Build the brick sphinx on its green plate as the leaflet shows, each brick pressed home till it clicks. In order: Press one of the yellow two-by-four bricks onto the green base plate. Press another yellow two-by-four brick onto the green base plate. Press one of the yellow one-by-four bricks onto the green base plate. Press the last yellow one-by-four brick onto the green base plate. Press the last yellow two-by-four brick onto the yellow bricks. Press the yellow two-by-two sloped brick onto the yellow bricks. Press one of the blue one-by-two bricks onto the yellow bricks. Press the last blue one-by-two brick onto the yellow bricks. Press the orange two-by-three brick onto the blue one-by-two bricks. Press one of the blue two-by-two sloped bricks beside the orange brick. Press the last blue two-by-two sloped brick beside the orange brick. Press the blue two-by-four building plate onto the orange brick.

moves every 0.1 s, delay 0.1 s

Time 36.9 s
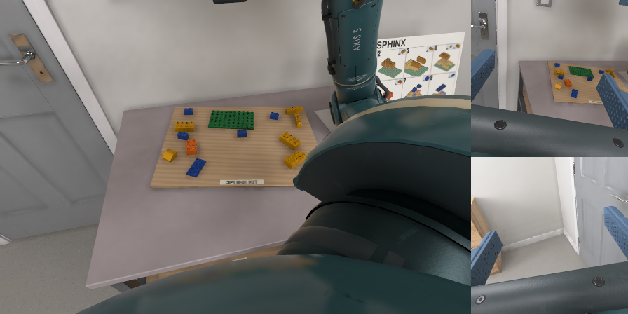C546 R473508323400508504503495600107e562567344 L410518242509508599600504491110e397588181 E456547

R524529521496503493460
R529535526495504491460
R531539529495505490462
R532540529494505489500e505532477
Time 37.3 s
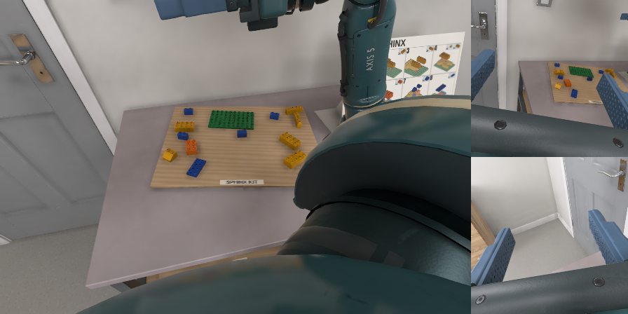C546 R484522333402520508508500600071e567580336 L410518242509508599599504491110e397588181 E456547

R531540528494506489500
R531541528494506489500
R532541528494507489500
R532541528494507489500
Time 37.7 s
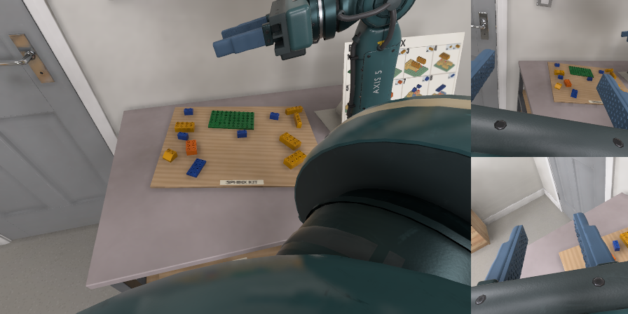C546 R497539344407535514517507598051e570591326 L410518242509508599600504491110e397588181 E456547

R531542528494507488500
R531542528494508488500e522506478
R531542527494509488500e526501477
R531542526494509488500e529496476
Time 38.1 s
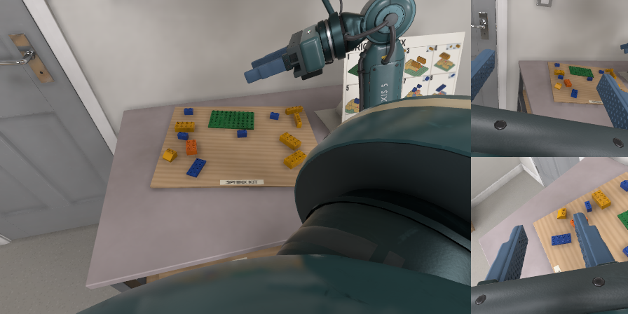C546 R509554355415549519528511595051e574594319 L410518242509508599600504491110e397588181 E456547

R531543526494509487500e524496479
R531544526494510487500
R530544525495511487500
R529545525495512486500
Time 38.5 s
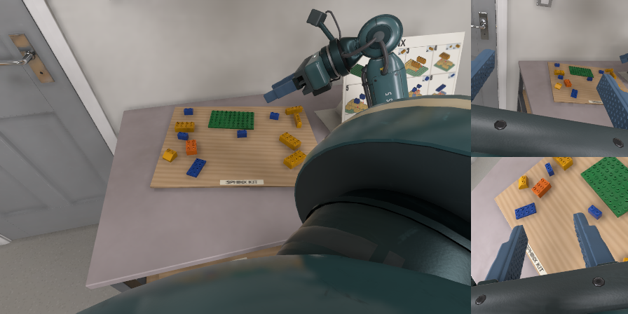C546 R522572366428565525542513590051e584593310 L410518242509508599600504491110e397588181 E456547

R528545523494513486500
R528544522494513486500
R526543519495513486500
R523541517496513486500
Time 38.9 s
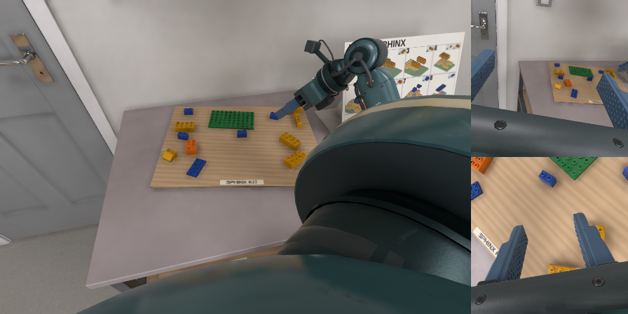C546 R533591375448580530560509580051e588593306 L410518242509508599600504491110e397588181 E456547

R520538515497513487500
R518535513497512488500
R514530510498508492500
R509524507
